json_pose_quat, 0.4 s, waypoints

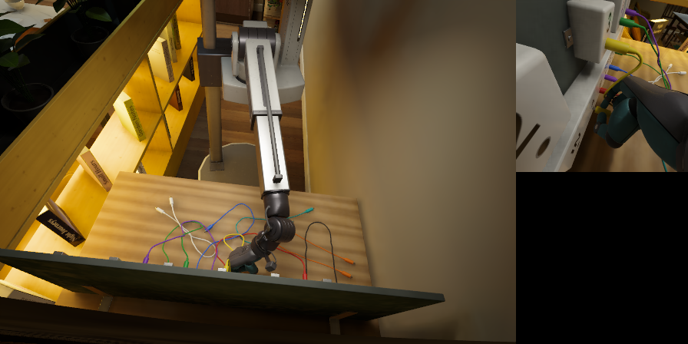R 828 -113 52, 49 0 -87, -24 -96 -14, 0, tips 16 37 104, 20 58 104, 7 33 70, -8 29 64, -17 31 56. Base. Camera 1011 -161 899, -57 15 -81, 12 99 9
{"arm": {"position": [0.828, -0.113, 0.052], "rotation": [0.036, -0.959, 0.134, -0.248], "gripper": 0.000, "thumb": [0.016, 0.037, 0.104], "index": [0.020, 0.058, 0.104], "middle": [0.007, 0.033, 0.070], "ring": [-0.008, 0.029, 0.064], "little": [-0.017, 0.031, 0.056]}, "base": [0.000, 0.000, 0.000]}

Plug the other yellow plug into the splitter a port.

{"arm": {"position": [0.829, -0.113, 0.052], "thumb": [0.021, 0.059, 0.088], "index": [0.024, 0.036, 0.087], "middle": [0.007, 0.033, 0.071], "ring": [-0.008, 0.029, 0.063], "little": [-0.016, 0.031, 0.056]}}
